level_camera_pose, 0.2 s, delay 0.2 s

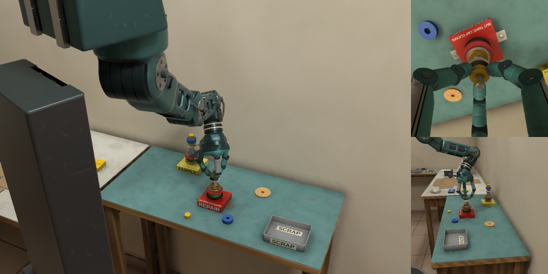R 16 826 1192, 0 100 5, -20 -5 98, 22, tips 0 -19 152, 17 10 152, -16 9 152. Base. Camera 949, -1 50 87, 100 2 0
R504706548500600505480495598022t500500500i500500500m500500500 B500500500

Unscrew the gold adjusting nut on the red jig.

R504706548499600501407499537007t500520490i477486486m523487486
